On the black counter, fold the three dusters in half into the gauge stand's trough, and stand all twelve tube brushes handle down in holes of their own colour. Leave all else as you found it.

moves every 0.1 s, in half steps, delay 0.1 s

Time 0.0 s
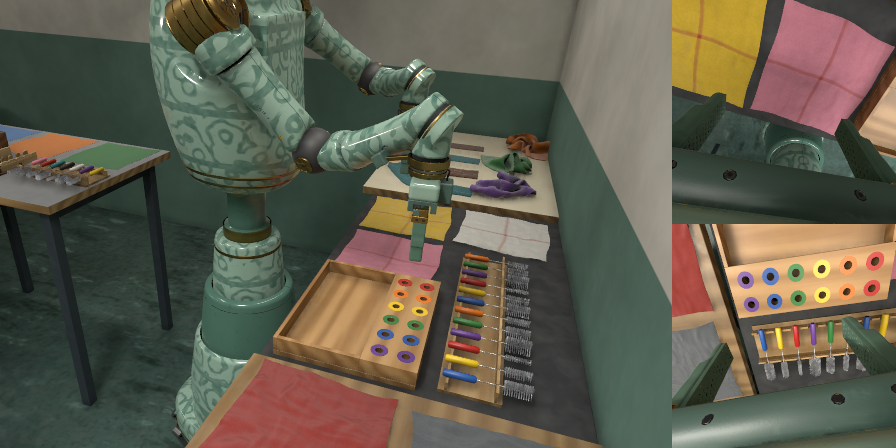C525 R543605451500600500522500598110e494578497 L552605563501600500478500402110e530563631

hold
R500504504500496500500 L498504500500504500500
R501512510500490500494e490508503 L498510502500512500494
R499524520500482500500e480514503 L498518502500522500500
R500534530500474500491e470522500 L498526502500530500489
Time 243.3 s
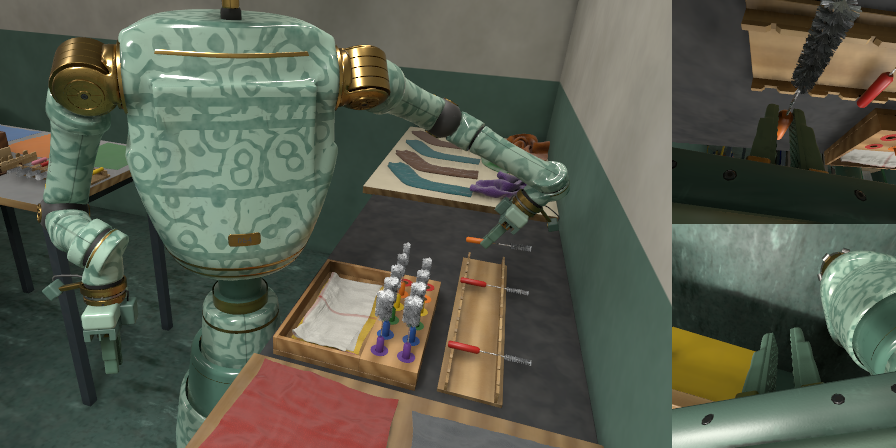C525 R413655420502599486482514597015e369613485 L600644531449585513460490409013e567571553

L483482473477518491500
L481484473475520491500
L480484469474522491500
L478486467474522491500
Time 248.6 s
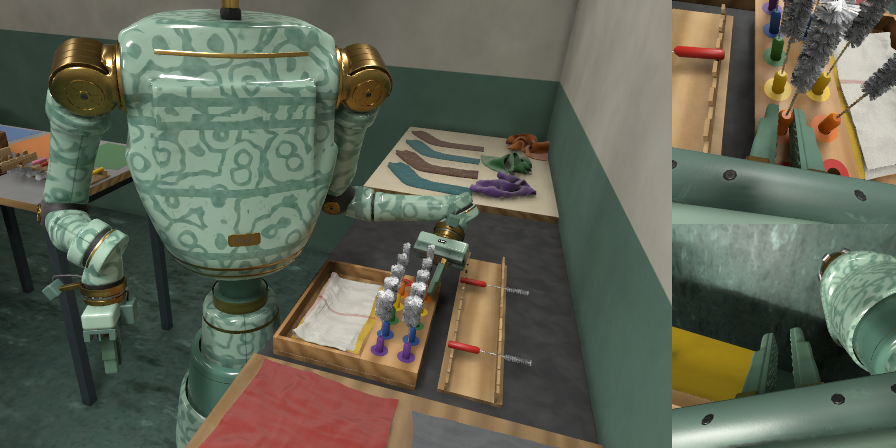C525 R413655420502599486482514597015e369613485 L555648479460558429413501550013e506615529

hold
L500500500500500500513
hold
hold
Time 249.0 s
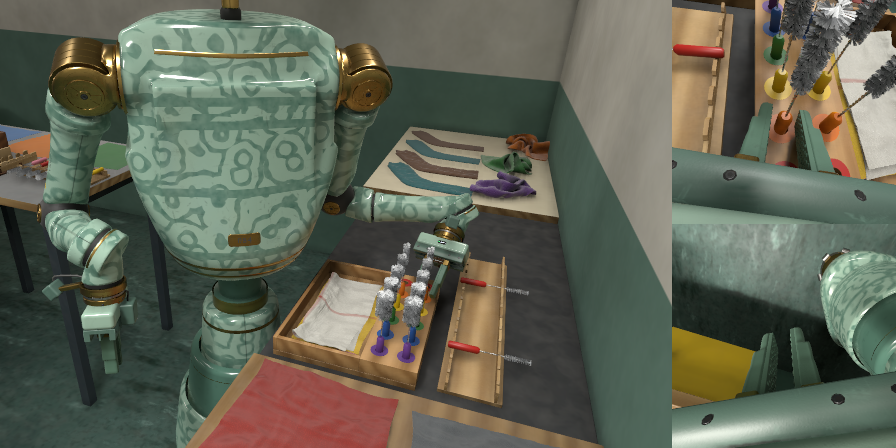C525 R413655420502599486482514597015e369613485 L555649479460558429413501550024e506615529

hold
hold
hold
hold
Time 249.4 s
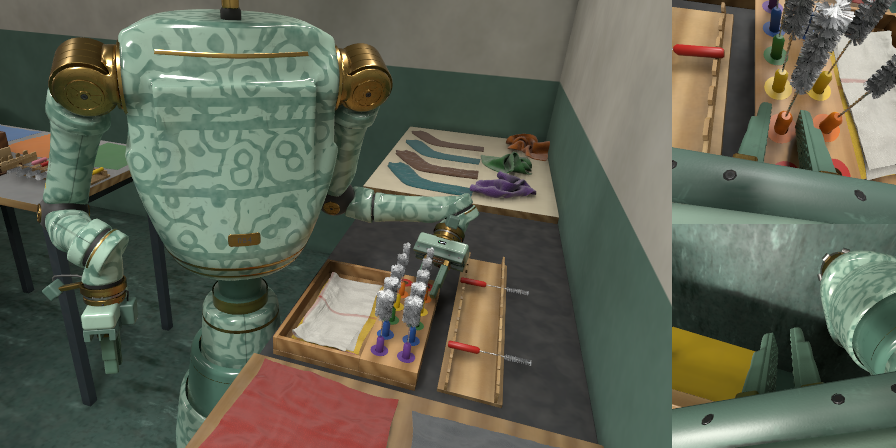C525 R413655420502599486482514597015e369613485 L555649479460558429413501550026e506615529

hold
hold
hold
L502494508
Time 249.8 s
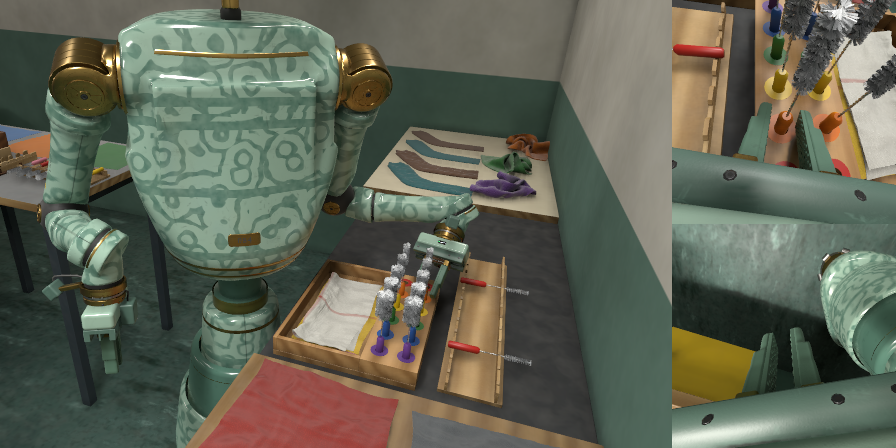C525 R413655420502599486482514597015e369613485 L555649479460558429413501550026e506615529

L507488518
L511482525
L514478529
L515476527
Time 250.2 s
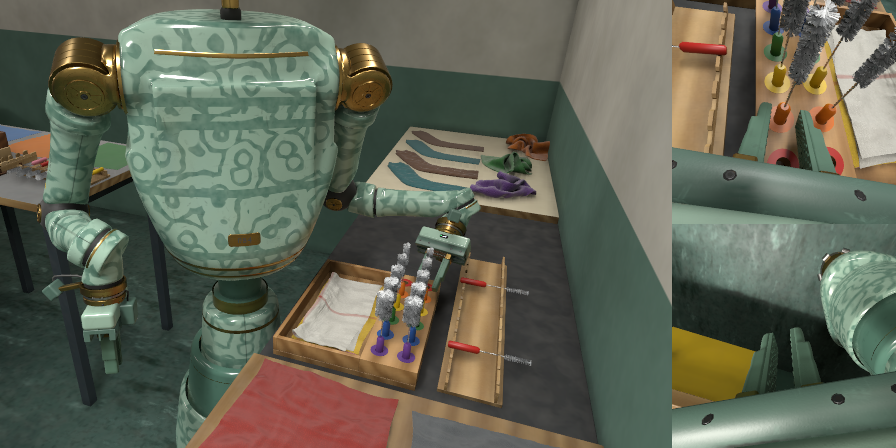C525 R413655420502599486482514597015e369613485 L557646483460558430413501550026e507614533

L515478521
L517482511
L516486503500498502500
L518486497504496502500e516500501
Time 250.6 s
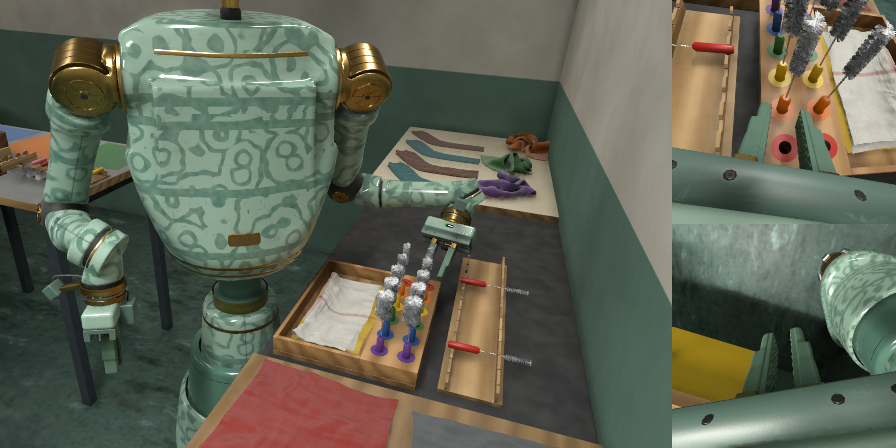C525 R413655420502599486482514597015e369613485 L560642486460558429413501550026e511611539

L522486495510492503500
L528488493514488505500
L530490492516486505500
L532490490518484507500
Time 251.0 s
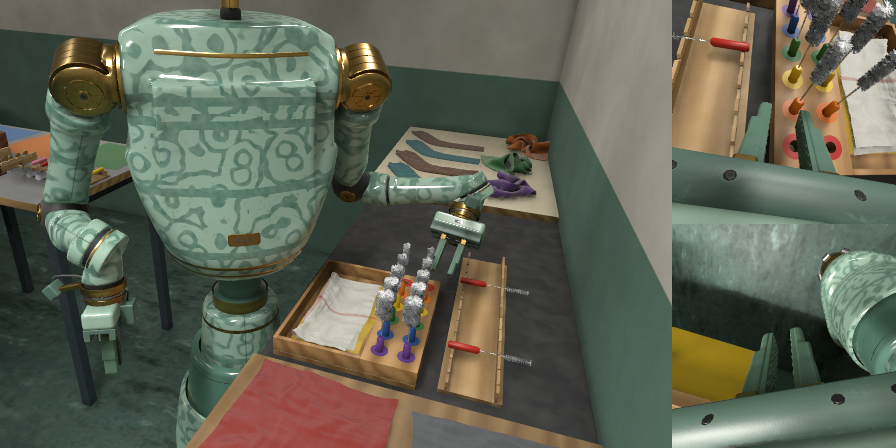C525 R413655420502599486482514597015e369613485 L565639485462563432410494544026e515611540

L534490490523482509500
L536490490525480509500
L536492490525478509500e538494504
L536494490527478511500e540492502
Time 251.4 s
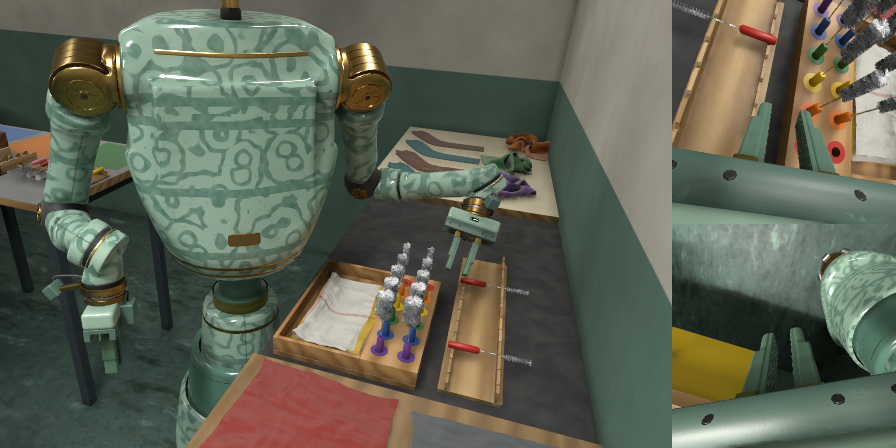C525 R413655420502599486482514597015e369613485 L572637484466570437406483531026e523609542

L534492490529476510500
L530494490529476510500
L526496493529476510500
L524496493528476508500
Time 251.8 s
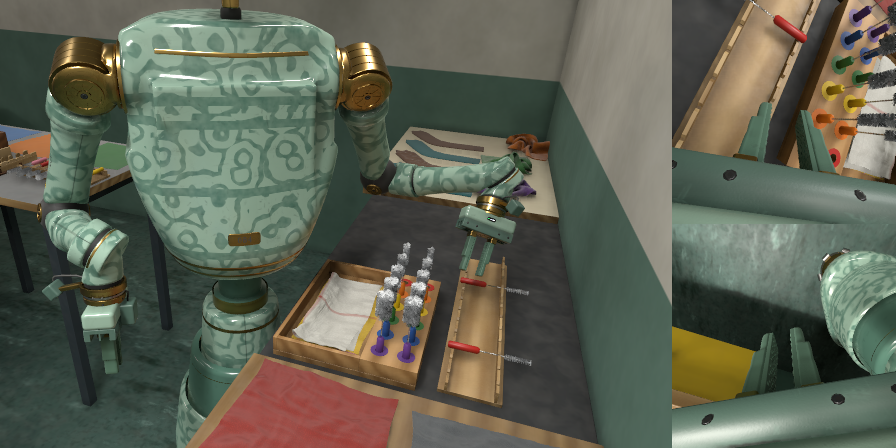C525 R413655420502599486482514597015e369613485 L580636481470581449405470507026e532606544

L520496493526478509500
L512498493525480509500e540482504
L506500494525480509500
L502500492523480509500
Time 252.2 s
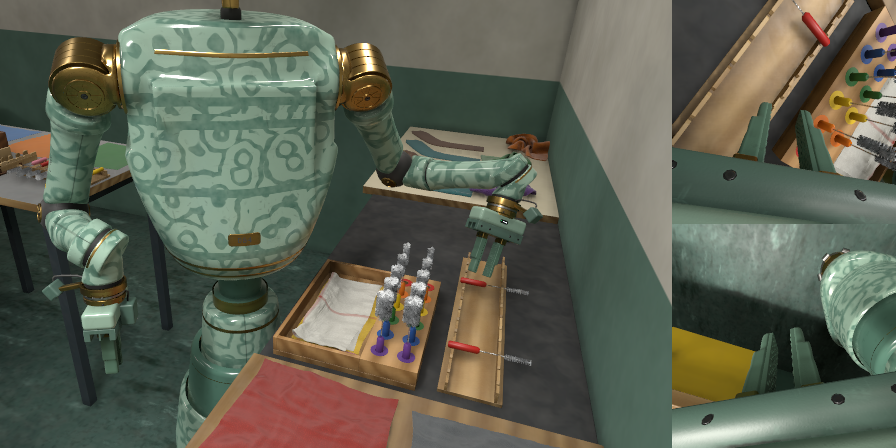C525 R413655420502599486482514597015e369613485 L583636480472588461408464485026e542602546

L497500488523482509500
L495502484523482509500
L495504478523480509500
L493506472523480509500e543482484
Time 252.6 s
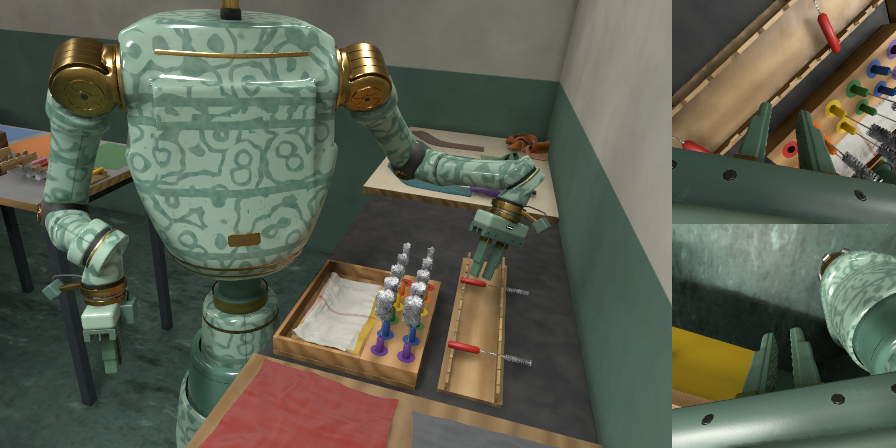C525 R413655420502599486482514597015e369613485 L583636477471591471413462469026e550597546

L490504468525480509500e547482475
L490504466525478509500
L490506462525478511500
L490508460525480511500
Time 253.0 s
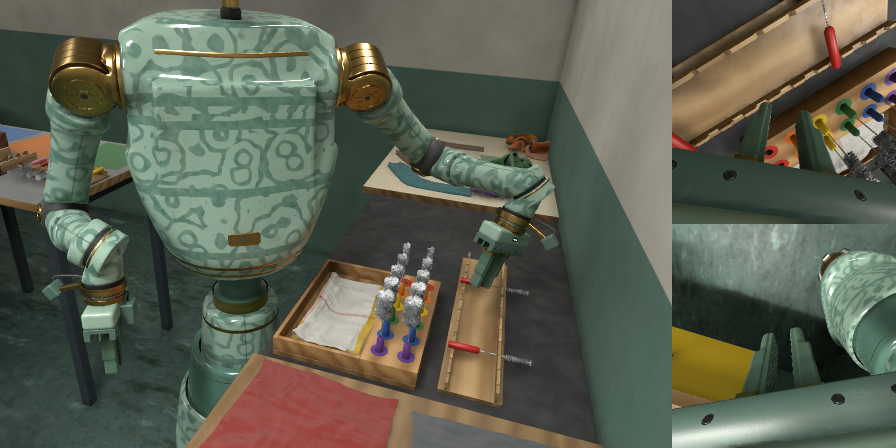C525 R413655420502599486482514597015e369613485 L581638470467593484423464446026e561592542

L490508458525480509500
L488508459525480509500
L486508459523480509500
L488508461523480509500e533490444
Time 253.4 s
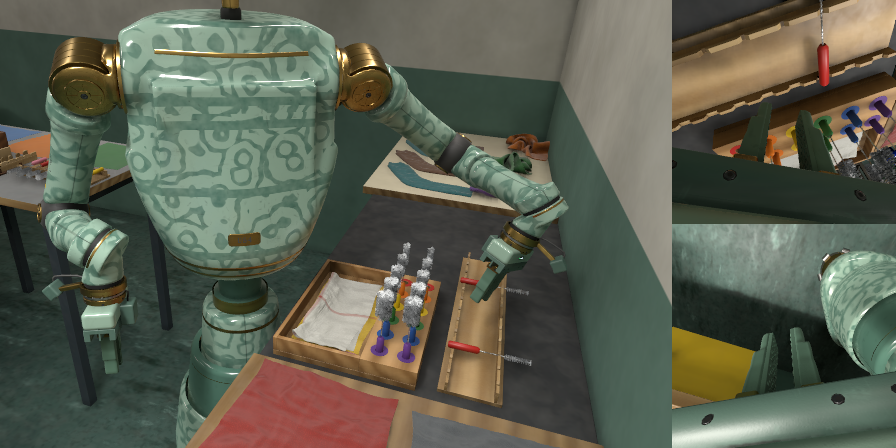C525 R413655420502599486482514597015e369613485 L579639462462593496434470432026e573587532

L488508461523480509500
L490510460521480509500
L490510462520482507500
L490512466518482507500
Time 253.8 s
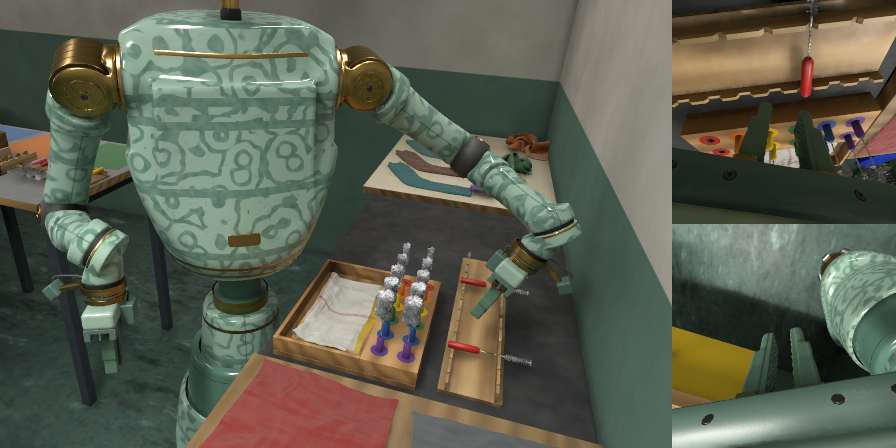C525 R413655420502599486482514597015e369613485 L576642453455589506448480417026e579585520

L490512470518484507500
L491512476516486507500
L493512480516486505500
L495514486514488505500
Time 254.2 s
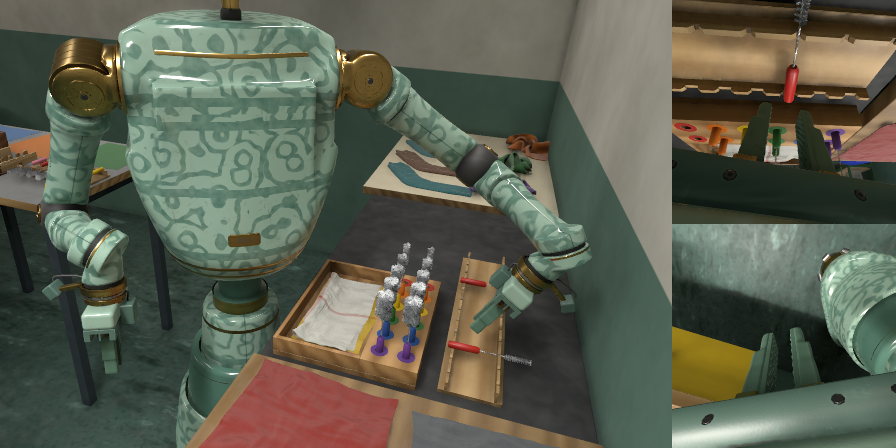C525 R413655420502599486482514597015e369613485 L574644447450586513457488410026e580586509

L495516490512488505500
L496520496510490503500
L498522500510492503500
L500526500508494502500
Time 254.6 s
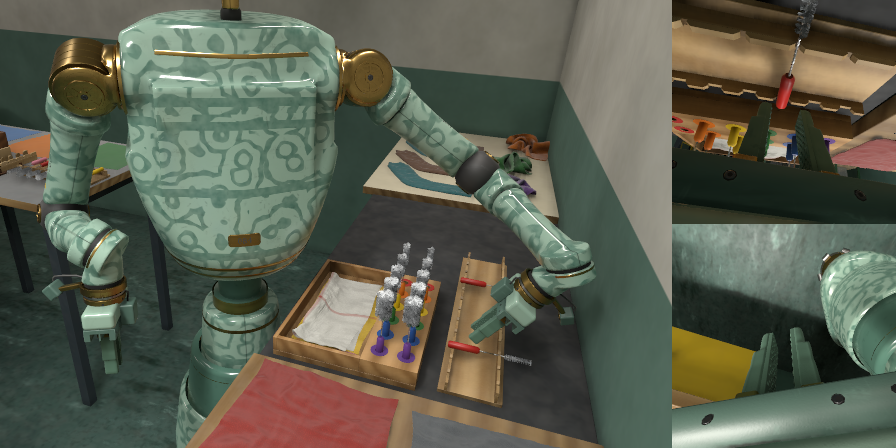C525 R413655420502599486482514597015e369613485 L573649445445582517466497406026e579588503

L500528502504496502500
L500526502
L500524502
L500520500e486516493
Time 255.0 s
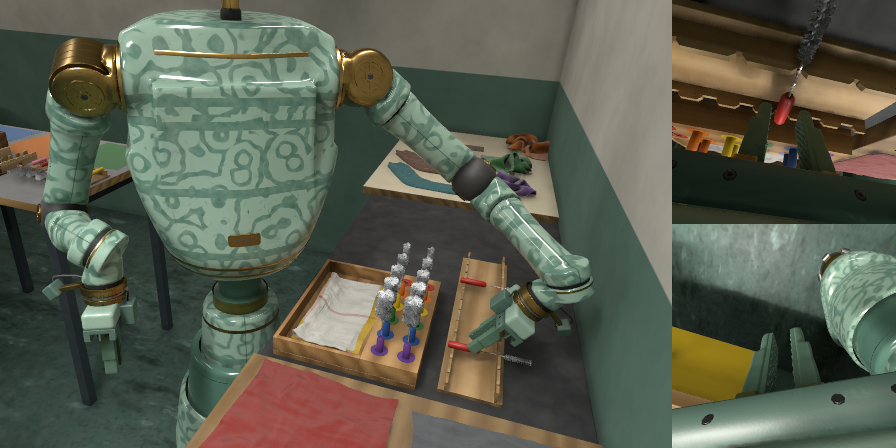C525 R413655420502599486482514597015e369613485 L573654445443581518469499405026e577590500

L498520500
L500516500
L500510500
hold
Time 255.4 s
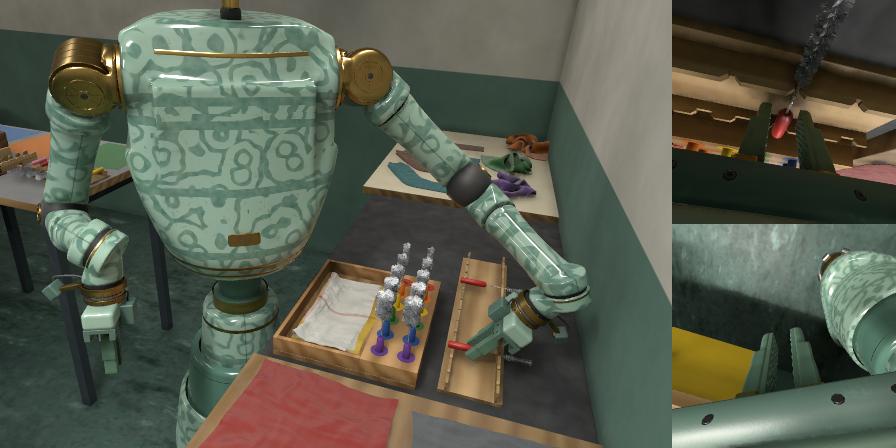C525 R413655420502599486482514597015e369613485 L573658445444581518469499405026e575593498

hold
hold
L500500500500498500495
hold
L500500502500500500495
